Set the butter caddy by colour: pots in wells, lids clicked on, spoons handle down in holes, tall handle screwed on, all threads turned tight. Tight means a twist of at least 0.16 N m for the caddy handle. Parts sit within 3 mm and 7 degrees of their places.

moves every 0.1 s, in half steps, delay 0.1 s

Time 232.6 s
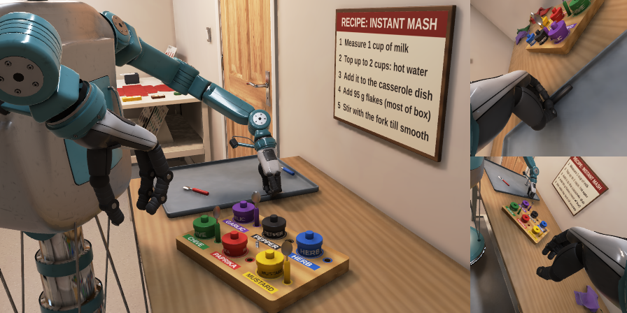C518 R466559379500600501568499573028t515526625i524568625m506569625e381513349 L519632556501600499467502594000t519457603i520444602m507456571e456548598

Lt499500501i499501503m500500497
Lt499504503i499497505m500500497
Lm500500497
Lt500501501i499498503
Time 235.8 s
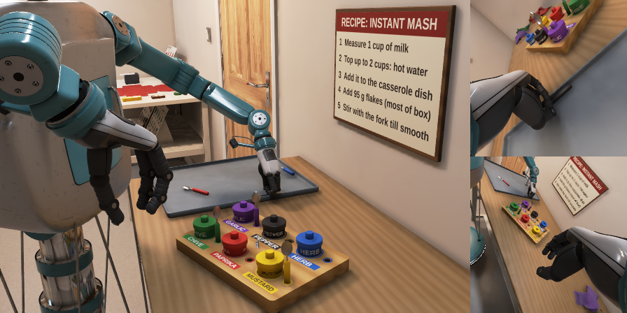C518 R465559379500600501568499573028t515526625i524568625m506569625e381513349 L519632556501600499467501594000t518457604i519445604m507456563e455548598

Lm500500502
Lt500499500i500501502m500500504
Lt500495498i500504501m500500502
Lt501495498m500500499
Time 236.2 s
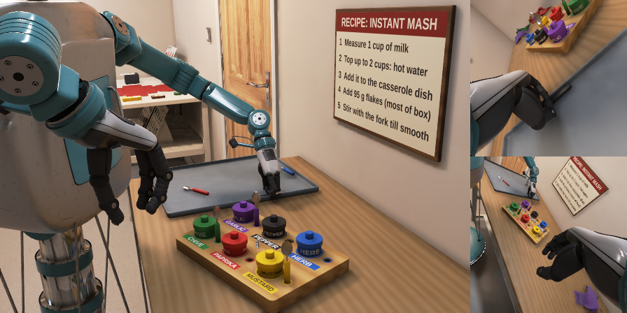C518 R466559379500600501568499573028t515526625i524568625m506569625e381513349 L519632556501600499467501594000t518457604i519445604m507456566e455548598

hold
Lt500500501i499500502m500500497
Lt500501501i499499503m500500499
Lt500506502i499496503m500501503
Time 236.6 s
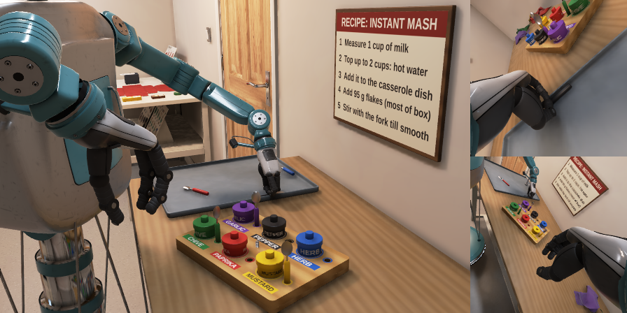C518 R465559379500600501568499573028t515526625i524568625m506569625e381513349 L519632556501600499467501594000t518457604i519445604m507456563e455548598

Lt500511503i499492504m499502508
Lt499512502i498491504m499502508
Lt499510502i498491505m500500503
Lt500504500i498490506m500500502
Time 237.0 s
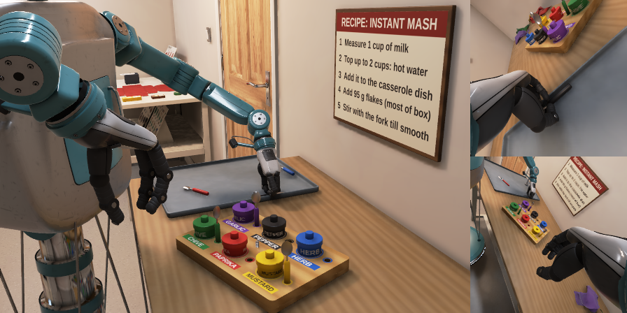C518 R465559379500600501568499573028t515526625i524568625m506569625e381513349 L519632557501600499467501595004t517469606i519442603m506458571e455548598

Li497490507m500500502
Li497489508m500500502
L498510499i497488508
L498498499i497487508m500499501
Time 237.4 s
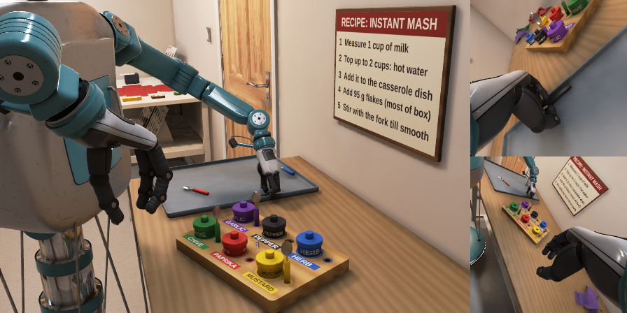C518 R465559379500600501568499573028t515526625i524568625m506569625e381513349 L518632557501600499467501595006t518470606i519440605m506458573e455548598

L499486497i497486508
L502476496m500499501
L502476496502500501500
L500486500i501504497
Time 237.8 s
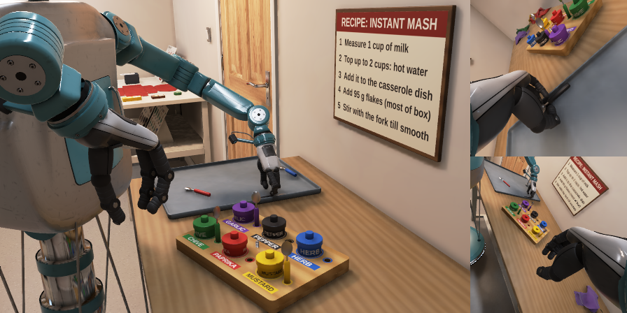C518 R466559379500600501568500573028t515526625i524568625m506569625e381513349 L518628557500600500468500595014t518470606i516427613m506457574e455545600

Li502508495
Li502508496
L500500500
hold
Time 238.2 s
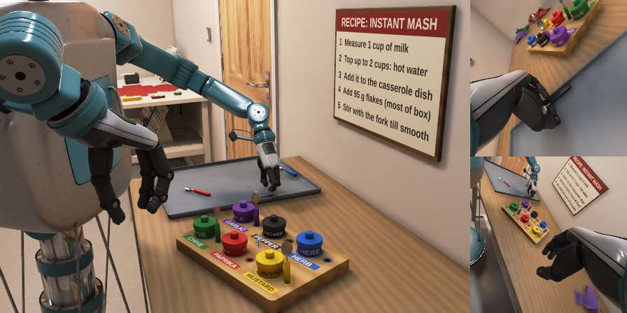C518 R466559379500600501568500573028t515526625i524568625m506569625e381513349 L518627557500600500468500595009t518470606i518436608m506457574e455545600

hold
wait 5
L502488501500474500500t500499500i500502500
L504474502500448500500t500501500i500502499
L504470502500442500500i500502500
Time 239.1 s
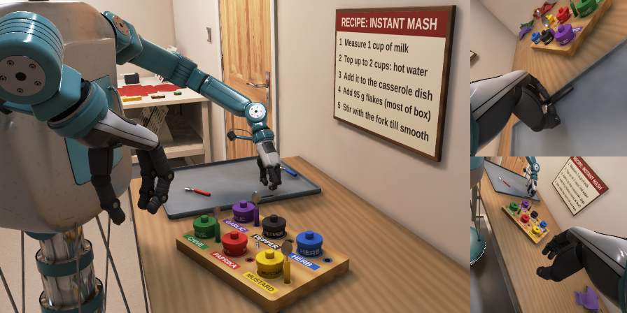C518 R466559379500600501568500573028t515526625i524568625m506569625e381513349 L519625557500600501451499587008t518470606i518437608m506457574e453541603

L504472500500444500500t500499500i500501500
L510474498498446499500t500498499i500502499m500500499
L513476497498448499500t500498500i500502500m499500500
L514482498499446502500t500496500i500503500e490506502
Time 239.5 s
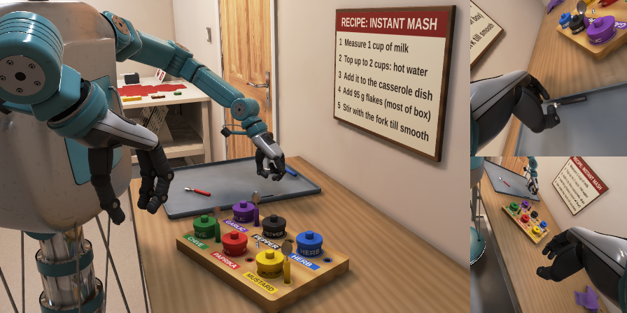C518 R466559379500600501568500573028t515526625i524568625m506569625e381513349 L520619557500600500421500562006t518469606i518439607m506457574e450535607

L522492500500442500500t500500501i500500501m500500501
L529502501500438500500t500498499i500502499m500500499
L527514500499436497500t500498500i500503500m500499500
L520524501501436498500t500496500i501504500
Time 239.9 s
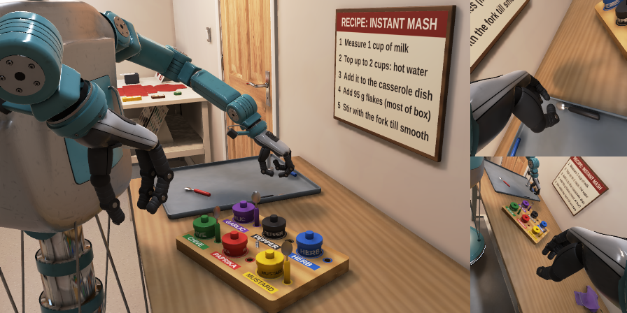C518 R466559379500600501568500573028t515526625i524568625m506569625e381513349 L526620557500600500401500517002t518466606i518441608m506457573e449542604

L513530502501438498500m500500501
L509532500500438500500t500497500i501505500
L506534501500438500500i500505500
L502528501502446501500t500498500i500505500
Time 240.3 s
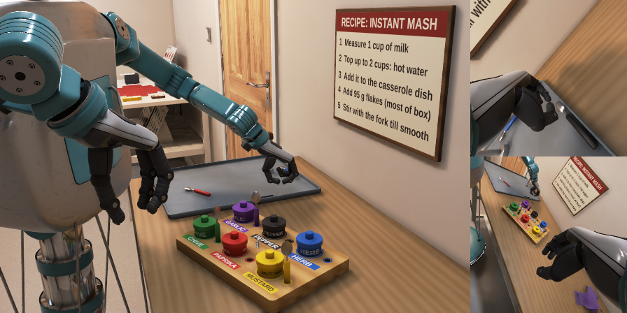C518 R466559379500600501568500573028t515526625i524568625m506569625e381513349 L528625557500600499403500478000t518463606i519446608m506457574e450554597

L500516500502470501500t500498500
Lt500496500
Lt500496500
Lt500496500
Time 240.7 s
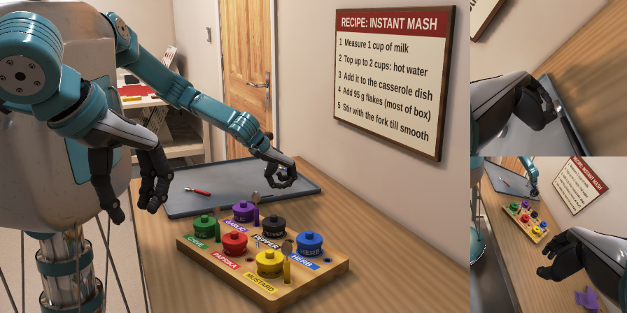C518 R466559380500600501568500573028t515526625i524568625m506569625e381513349 L528627557500600500406500465000t518460607i519448609m506457574e450558594

L498500499500500500500t500499499i501503498
Lt500499498i501504498m500500498
Lm500500497
Lm500500497
Lm500500497
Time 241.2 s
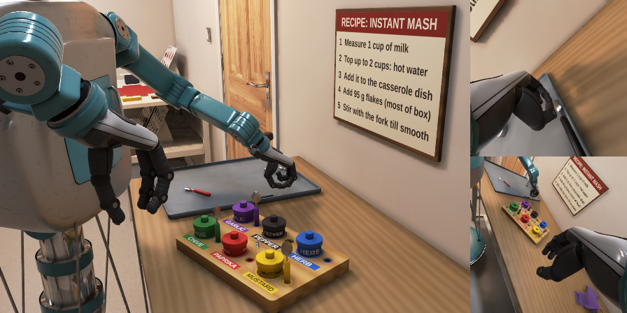C518 R466559379500600501568500573028t515526625i524568625m506569625e381513349 L527627557500600500406500465000t517460606i520449608m506457570e450558594

hold
Lm500499498
L502508501
L504522500
L504530500500502500500i500501499
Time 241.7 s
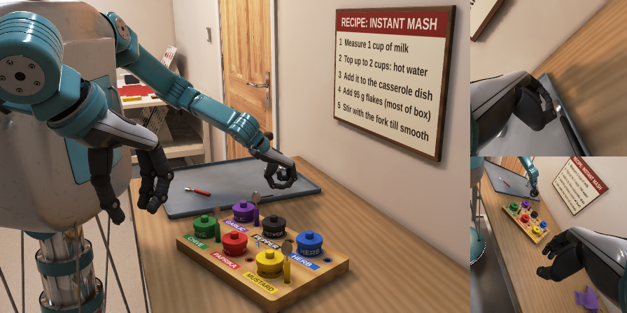C518 R466559379500600501568500573028t515526625i524568625m506569625e381513349 L528629557500600500406500465000t517460606i520449608m506456568e450559593

L502524501
L498514504
L495506513
L494502521i500502499
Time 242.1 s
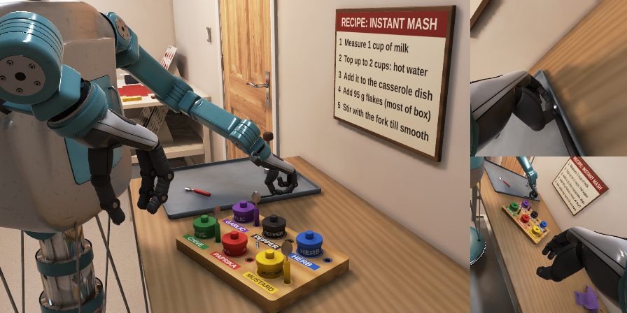C518 R466559379500600501568500573028t515526625i524568625m506569625e381513349 L528633558500600500406500466000t517460606i519449608m506456568e450560593

L490500524t501495498i501505497m500500499
L490500524t501493497i501506496m500500497
L492500525
L490500524t501494497i501506497m500500497
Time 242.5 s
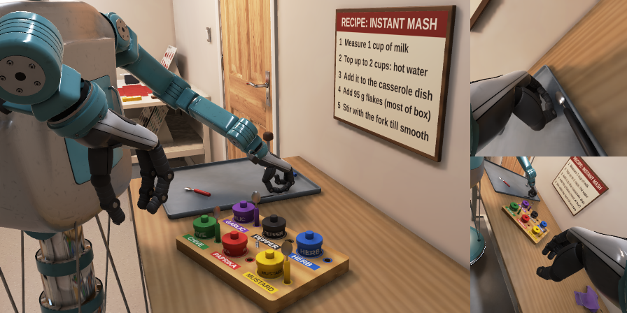C518 R466559379500600501568500573028t515526625i524568625m506569625e381513349 L526633563500600500406500465000t518460606i519449607m506456566e448557596

L490500524m500500497
L490500524m500499498
L492500525
L493496519t501498499i501502499m500499498
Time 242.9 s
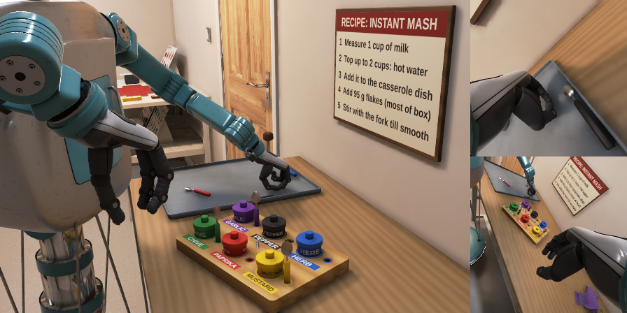C518 R466559379500600501568500573028t515526625i524568625m506569625e381513349 L524633568500600500406500466000t518460606i519450607m506455563e446555599

L496484512t500499499i500500499m500500501
L498480504t500500499m500501502
Li500501499m500501504
Lm500501503
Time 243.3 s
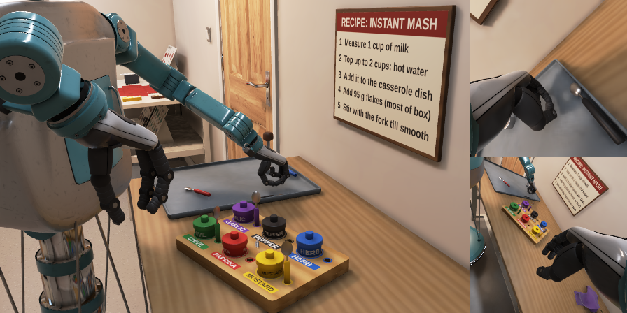C518 R466559379500600501568500573028t515526625i524568625m506569625e381513349 L523630570500600500406500466000t518461606i519448607m506456565e445552601

L500500500m500500503
hold
Lm500500501
hold
Lt500498499
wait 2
L509500478e513508488
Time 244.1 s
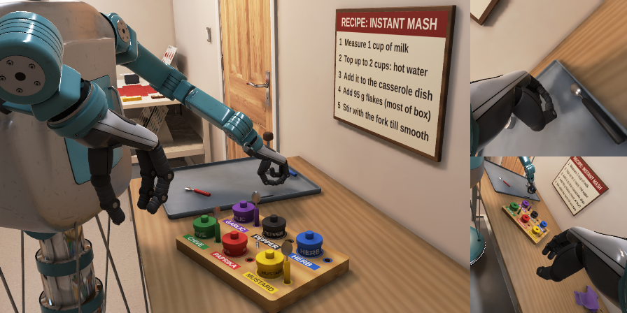C518 R466559379500600501568500573028t515526625i524568625m506569625e381513349 L524630570500600500406500465000t517460605i519449607m506456568e445552601

L516500454
L522498444
L521500446503500499500
L513508462
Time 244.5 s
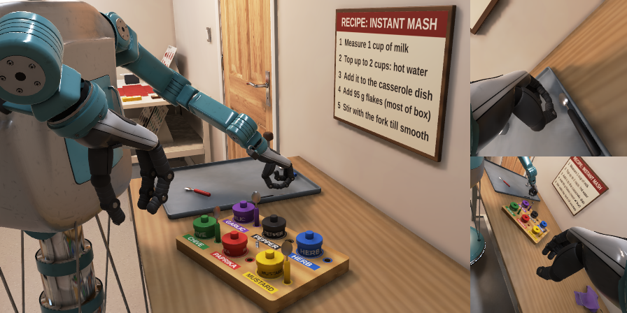C518 R466559379500600501568500573028t515526625i524568625m506569625e381513349 L528630558500600501406500465000t517460605i519449607m506456568e450557595

L505516480
L503514495
L501510498
L500506500
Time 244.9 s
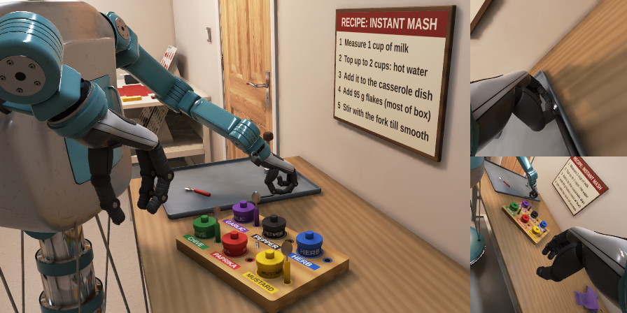C518 R466559380500600501568500573028t515526625i524568625m506569625e381513349 L528632557500600501406500465000t517460605i519449607m506456568e450560592

hold
Lt501496499i501505498
Lt501493498i501507497m500500499
L500502500t501496499i501505498m500500497
L500504500t501495498i501505497
